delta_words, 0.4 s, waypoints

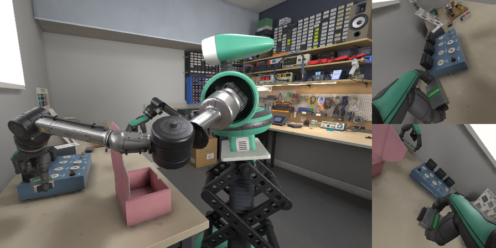R -260 234 888, -12 99 1, -90 -11 -42, 42, tips 15 17 124, 24 75 126, 6 75 125, -10 43 56, -22 42 51. L -430 254 496, -3 100 3, 74 4 -68, 72, tips 15 -5 124, 23 -92 125, 6 -92 125, -10 -42 56, -22 -42 51. Base. Camera 371, 0 17 99, 100 1 0

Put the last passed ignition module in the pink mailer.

R right 1 up 1 tipaway 0 close 15t503529492i498485497m500485496r500499500l501500500 L right 1 up 1 tipaway 0 close 15t501469496i500515500m500516498r500500500l500500500 B497478580
